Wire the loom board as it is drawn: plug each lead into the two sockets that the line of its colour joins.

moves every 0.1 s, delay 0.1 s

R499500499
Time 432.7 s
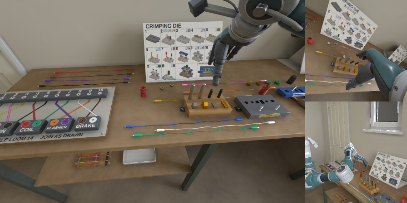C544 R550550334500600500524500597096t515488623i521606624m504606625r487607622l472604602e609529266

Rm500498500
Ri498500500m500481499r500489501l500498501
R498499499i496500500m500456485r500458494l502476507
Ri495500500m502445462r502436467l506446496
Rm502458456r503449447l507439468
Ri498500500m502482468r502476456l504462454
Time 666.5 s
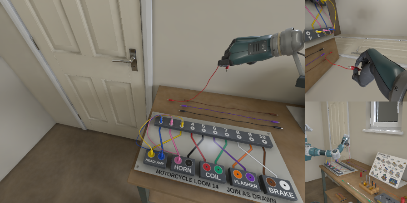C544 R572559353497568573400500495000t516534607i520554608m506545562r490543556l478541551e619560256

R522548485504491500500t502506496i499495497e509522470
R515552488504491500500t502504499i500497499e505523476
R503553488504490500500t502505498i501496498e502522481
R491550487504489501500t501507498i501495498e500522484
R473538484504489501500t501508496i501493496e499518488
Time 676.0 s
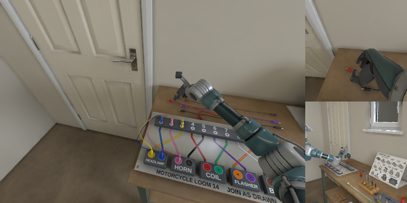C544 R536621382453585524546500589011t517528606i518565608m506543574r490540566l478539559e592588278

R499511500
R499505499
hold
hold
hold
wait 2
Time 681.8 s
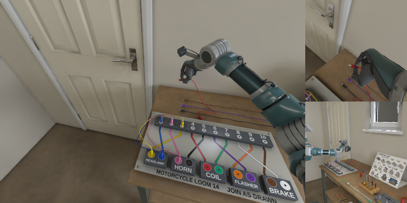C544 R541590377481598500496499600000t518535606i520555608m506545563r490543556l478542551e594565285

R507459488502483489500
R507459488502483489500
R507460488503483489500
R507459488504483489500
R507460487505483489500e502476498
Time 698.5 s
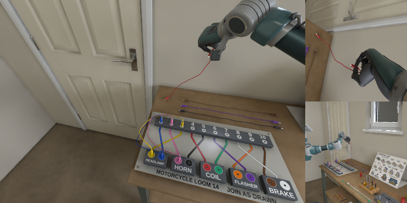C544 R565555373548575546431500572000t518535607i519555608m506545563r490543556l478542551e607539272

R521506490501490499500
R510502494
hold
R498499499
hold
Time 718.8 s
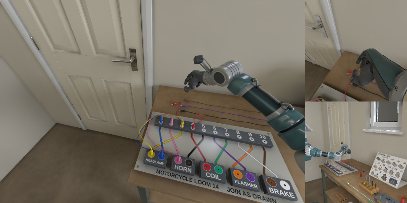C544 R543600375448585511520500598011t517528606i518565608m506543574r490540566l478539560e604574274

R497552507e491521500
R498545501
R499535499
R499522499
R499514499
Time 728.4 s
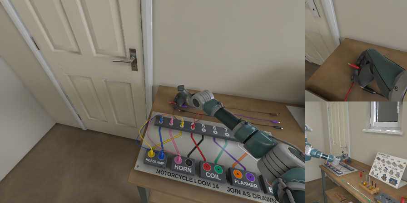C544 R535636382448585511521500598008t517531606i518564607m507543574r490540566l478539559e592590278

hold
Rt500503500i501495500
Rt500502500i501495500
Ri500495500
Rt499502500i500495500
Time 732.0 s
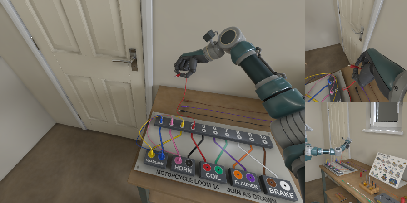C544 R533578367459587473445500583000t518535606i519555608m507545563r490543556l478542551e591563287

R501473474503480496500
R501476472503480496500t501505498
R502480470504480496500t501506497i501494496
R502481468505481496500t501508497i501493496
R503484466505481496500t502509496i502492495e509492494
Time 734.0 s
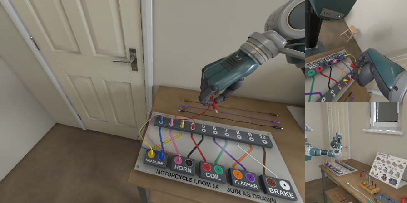C544 R545563310497599511405500470000t519535606i519555608m507546562r490543556l478542551e610563270

R504514485512485505500
R503514486512485506500
R503515486512485507500
R504517487512485507500
R504518488511485507500
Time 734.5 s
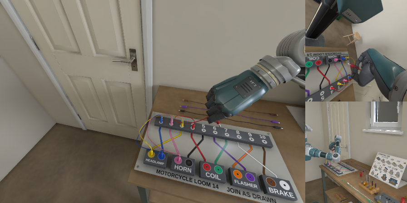C544 R546571304480593530416500446000t519535606i519555608m507546562r490543556l478542551e615573260

R505518488511486508500
R504518488511486509500e508517471
R504519489510486510500
R504519490510485510500
R505519490509486511500
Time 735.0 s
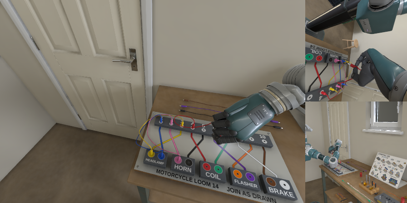C544 R548580298457582539432500426000t519535606i519555608m507546562r490543556l478542551e619582247

R505518490509486511500
R505518490509486512500
R504519491508486512500
R504520492507486513500
R503519493507486513500
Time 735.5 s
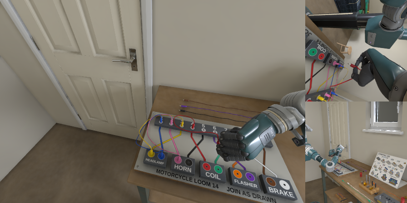C544 R550589293432564536453500412000t519535606i519555608m507546562r490543556l478542551e618591235

R502521495506487512500
R501532496504491507500e494514489
R500541496
R500538496
R499527498t500507497i501493496
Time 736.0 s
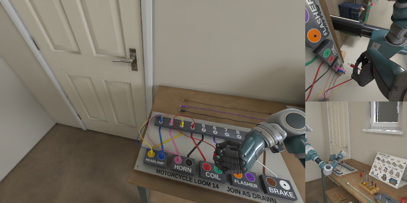C544 R551604291418550529467501406000t519535606i519555608m507546562r490543556l478542551e615600229

R499516500t500506497i501494496
R499509500
R499506499
R499505499
Rt500505498
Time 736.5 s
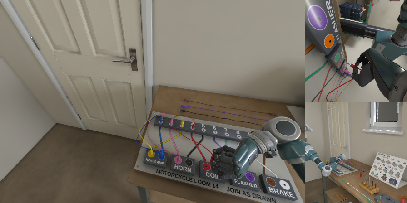C544 R551611290419551529467501406000t519535606i519555608m507546562r490543556l478542551e613602226

hold
hold
hold
hold
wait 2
R498506501498500502500
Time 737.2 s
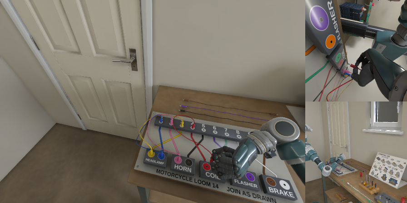C544 R551611290419551529467501406000t518535607i519555608m507546562r490543556l478542551e613603226

R496511503497500504500
R496513504497500504500
R496511503497500503500
R498509501498501502500
R499506500
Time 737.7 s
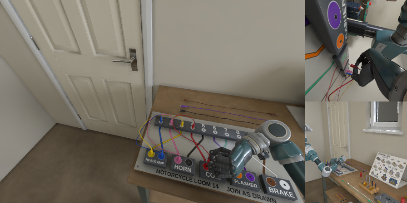C544 R550616292416548527467495406000t518535607i519555608m507546562r490543556l478542551e611606227

R499504499
R499503499
R500502498
R501501497
R502501496t500506497
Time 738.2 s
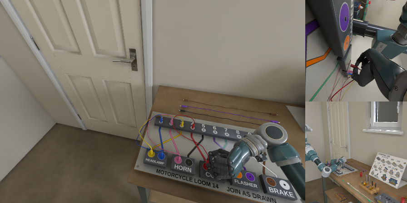C544 R550618292416547527466494406000t518535607i519555608m507546562r490543556l478542551e610606226

R503501496t501507496i501493496
Rt502509495i502492495
Rt502510495i502491494
R498500499t502511494i502490493
R497501500t502512494i502488493
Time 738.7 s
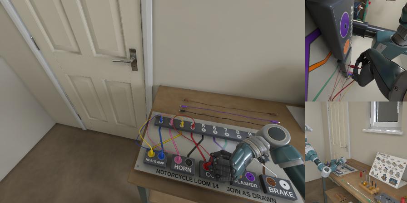C544 R552618291416547527466494406000t518535606i519555608m507546562r490543556l478542551e611606225

hold
R499502500
hold
hold
hold
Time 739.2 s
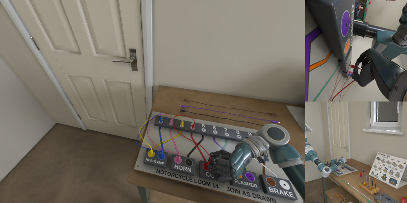C544 R551619291416547527466494406000t517536606i519555609m507546562r490543556l478542551e611606225

Rt504519488i504482486m500499501r500500501l501500501
R499502499t505527480i506475478
Rt506528479i507475477r499500500
R499503499t506528479i507474476
R499504500l500500499
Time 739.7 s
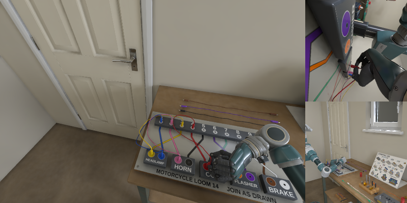C544 R551619291416547527466494406000t517536606i519555609m507545563r490543557l479542552e611606225

R499504500r500501499
R499504499
hold
R499504499
hold
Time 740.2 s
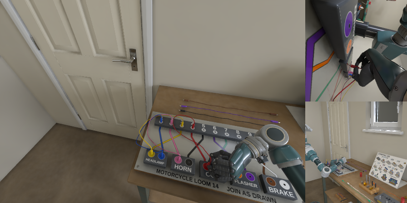C544 R552620291416547527466494406000t517537606i518555609m507545563r490543556l478542551e611606225

hold
R498503499
R498502500
R498503500
R499504499
R499507499
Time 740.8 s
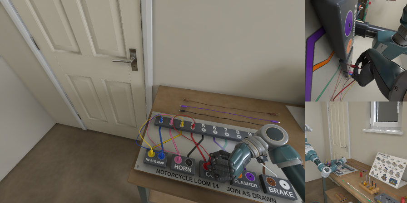C544 R551620291416547527466494406000t517537606i518555609m507545563r490543556l478542551e610607225

R499510500499500500500
R499511501498500500500
R500510501498500500500
R500509500498500500500t505527479
R500510500
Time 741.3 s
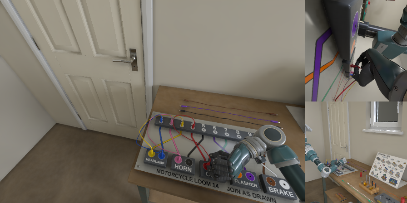C544 R552621292416547526467493406000t516538605i518556609m507545563r490543556l478542551e610607226

hold
R499508499
R499507498
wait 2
R498503498501500499500
R498500497502500498500
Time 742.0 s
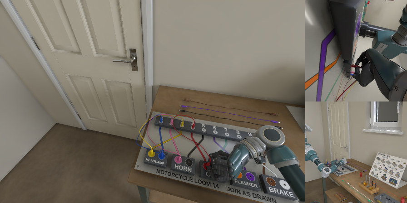C544 R552622292415546526466492406000t514539605i518557609m507545563r490543556l478542551e610608226

R498499497e503496497
Re503496499
hold
hold
hold
hold
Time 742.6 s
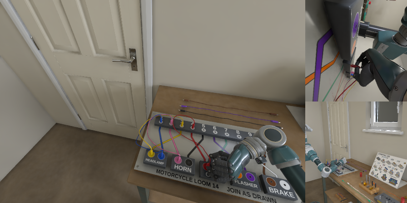C544 R551622291416547527466494406000t514539605i518557609m507545563r490543556l478542551e610606225

hold
Rt504514491i504483489
Rt499500500i500499500
Rt500499500i500501500
Rt500499500i500502500
Rt501498500i500503500
Rt500498500i499504500
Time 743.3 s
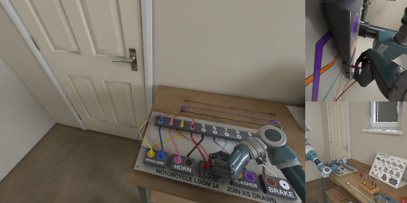C544 R551622291416547527466494406000t514536605i518558609m507545563r490543556l478542551e610606225

Rt501492502i499507499m500499504r500498504l500499503
Rt502493501i499505499m500500506r500499503
Rt503496501i500503499m500500506r500498507l501498506
Ri500500499m499500506r500500504l500499503
Rt501501500m499499505r500500504l500500503
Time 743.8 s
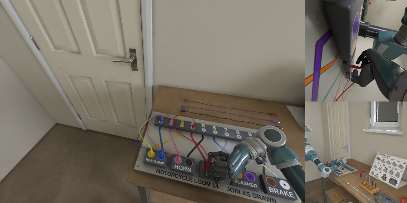C544 R551622291416547527466494406010t517529607i518564608m507544569r490541561l478540555e610606225

Rr500500502l500500502
R503496498m500500502r500500502
R511491496
R516485495500501499500r500500501l501500501
R516481497499503498500r500499501
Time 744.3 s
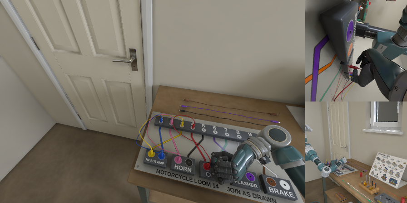C544 R554619290416547527466494406008t517530607i518564608m506543573r490541564l478540558e612605224

R511478501496506495500
R505476506493510492500m500500501r500499501l500499501
R500475510491512490500
R498474512490513490500
R497474513489514491500
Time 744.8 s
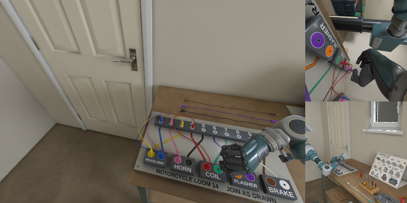C544 R559608293427560533452490413008t517530607i518564608m506543574r490540566l478539559e616598224

R497474514489514492500
R497475515488513492500
R496477517488513492500
R496481518487514493500
R495485517487514494500
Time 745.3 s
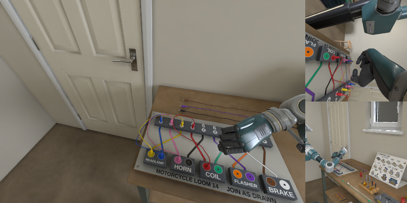C544 R559597302446577534431482430008t517530607i518564608m506543574r490540566l478539560e618592233

R496489514487514495500
R496492511487514495500
R496494510487514496500e501491509
R496495510487514497500e501491509
R497496511486514498500
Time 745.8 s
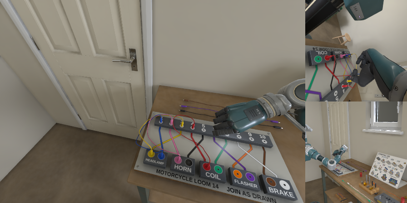C544 R558593308461589525414475455008t517530607i518564608m506543574r490540566l478539560e618588241

R497497512486514499500
R496497512487514499500
R496497512487514500500
R496497512487515500500
R496499513487515501500
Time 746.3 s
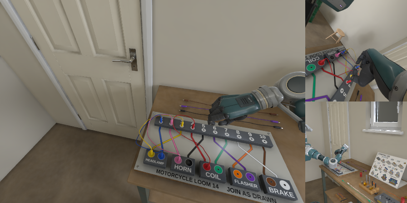C544 R557592314467594511406469485008t517530607i518564608m506543574r490540566l478539560e618585246

R496499514488516502500
R496500514489516502500
R497500514490516503500
R497500514490516503500
R496500514490517504500
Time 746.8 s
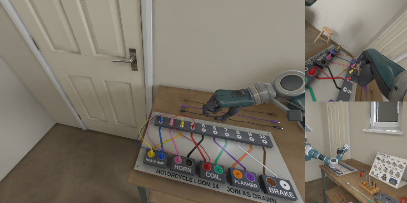C544 R556592321466594501408466518008t517530607i518564608m506543574r490540566l478539560e617585248

R496500514491517504500
R496501514492517504500
R497500514493518503500
R497500514493518503500
R496500513494518503500e504496494
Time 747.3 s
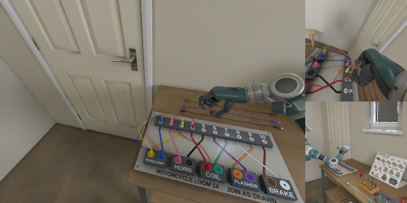C544 R554592329460592498421466550008t517530607i518564608m506543574r490540566l478539560e617585248

R496500513494519503500
R496500513495519503500
R496500513495519503500
R496500513495519502500
R496499513495519502500
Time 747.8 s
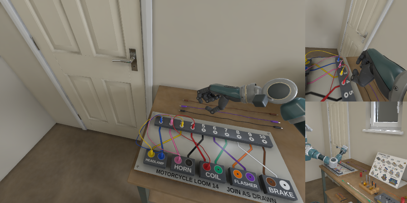C544 R553593336455589503444469577008t517530607i518564608m506543574r490540566l478539560e618584246

R496500513495519502500
R495501512495519501500
R495500512496519501500
R495500512496519501500
R496500512495520501500
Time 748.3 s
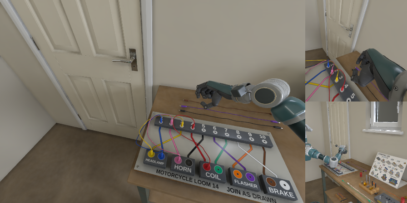C544 R551593344455589511473476593008t517530607i518564608m506543574r490540566l478539560e618582248

R495500512495520501500
R495500512495519501500
R495501511495519500500
R496501511494519500500
R496502510494519501500
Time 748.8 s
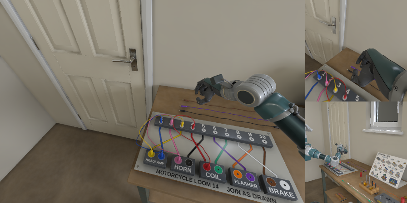C544 R550593350460590517507484598008t517530607i518564608m506543574r490540566l478539560e615582254

R497504509494519501500
R497504509495519501500
R496504508495519501500
R496505507494519501500
R496506507494519502500
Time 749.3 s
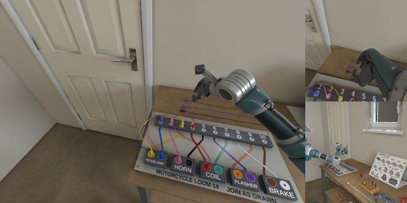C544 R549595355464591522540494591008t517530607i518564608m506543574r490540566l478539560e609583263

R496515509495515501500
R496532513498508500500e489511506
R497546512499503500500e493517498
R499551507e496520491
R499545501e497519490
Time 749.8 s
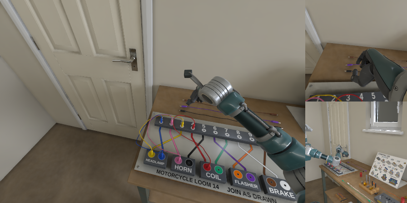C544 R548610361467592522556500583008t517530607i518564608m506543574r490540566l478539560e603587268

R498534499
R498523499
R499515500
R499508500
R499503499
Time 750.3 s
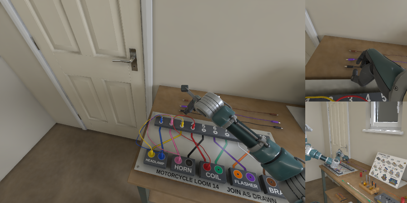C544 R548624361467592522556500583008t517530607i518564608m506543574r490540566l478539560e602595265

hold
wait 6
R498499500
hold
hold
hold
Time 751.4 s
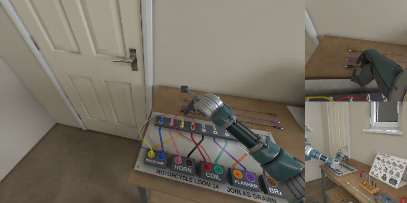C544 R548625361467592522556500583008t517530607i518564608m506543574r490540566l478539560e601595265

R497506504
R495513508500501500500
R494519511500502500500
R495519511501503500500
R496515508
R497511504
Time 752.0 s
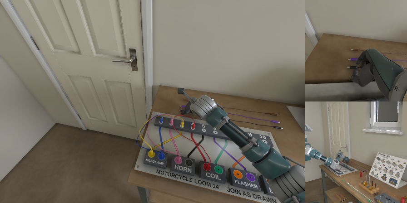C544 R546631365467591523557500582008t517530607i518564608m506543574r490540566l478539560e598598266

R498509501
R499509500
R499505500
hold
hold
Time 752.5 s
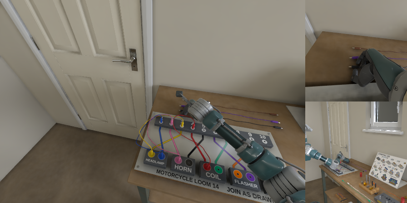C544 R546636367467591524558499581008t517530606i518564608m506543574r490540566l478539560e596600267

Rt500505500i500495500
hold
Ri501495500
Ri501495500
Ri501495500
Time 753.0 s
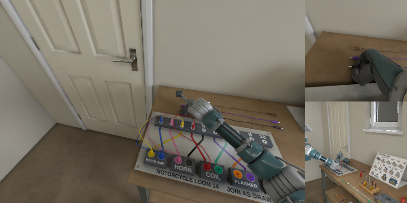C544 R546636367467591524558499581002t518534606i518560608m506543574r490540566l478539560e596600267

Ri500495500
Rt500499500i500499499
Rt501504498i501495497m500500497r500500498l501501498
Rt501509495i502492494r500500497
Rt501510495i502491495m500500497l501501497
